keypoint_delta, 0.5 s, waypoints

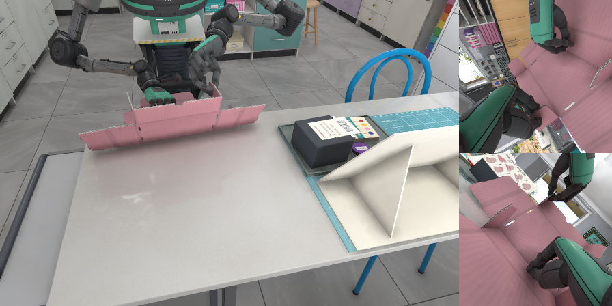R -169 518 712, 17 78 -60, 52 -59 -62, 0, tips 14 47 122, 23 47 124, 6 51 126, -10 41 61, -22 40 56. L -38 364 674, 35 49 -80, 93 -12 34, 0, tips 14 -41 123, 23 -53 125, 6 -52 123, -10 -43 56, -22 -42 51. Base. Camera 1284, 1 65 76, 100 -2 0

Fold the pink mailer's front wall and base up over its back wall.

R499506498497502503501496498t501501500i499497499m500494497r500499501l501500501 L481527570503471487503471487t507461476i494523488m498519488r500500500l501501501 B500500500
